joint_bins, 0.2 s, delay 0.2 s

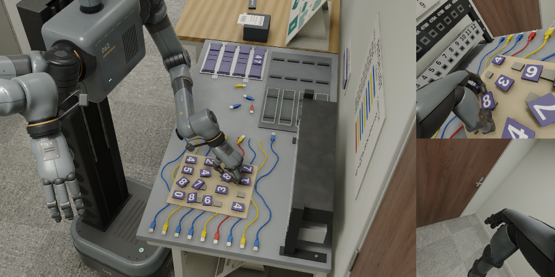R joints 83 144 -68 113 -84 76 -142, 359 -518 482, 0 0 -100, 71 -71 0, 96, tips 17 -13 122, 29 106 123, 6 107 125, -18 107 121. L joints 11 17 -53 99 -11 -68 54, 491 5 14, 1 0 -100, -99 13 0, 19, tips 17 -22 108, 26 -70 110, 6 -43 74, -13 -40 66. Torso joints 731. Base. Camera 902 -933 1296, -31 61 -73, 89 45 -1

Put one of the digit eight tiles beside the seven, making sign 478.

128 128 128 128 128 128 128 255 128 128 128 128 128 128 128 128 128 128 128 128 128 129 129 134 130 123 126 9 128 127 128 128 128 128 128 128 127 128 129 127 128 128 128 128
